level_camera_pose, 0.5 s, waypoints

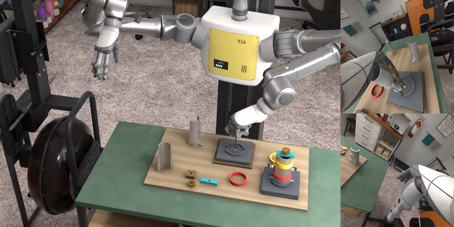R -226 908 1575, 0 100 0, -40 0 -92, 104, tips 9 -10 133, 25 112 135, 7 113 135, -11 113 131. L 223 1072 1376, -12 98 16, 95 7 31, 0, tips 18 -43 121, 19 -60 123, 7 -49 68, -11 -47 60. Base. Camera 2029, -1 58 82, 100 1 0
R443727644500600500460500408104t500500500i500500500m500500500r500500500 L556768594488598516595507531000t500500500i500500500m500500500r500500500 B500500500

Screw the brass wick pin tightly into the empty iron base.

R444727644500600500460500408104 L556768594504598520588506452000t500492497i502511495m500501500r500501500
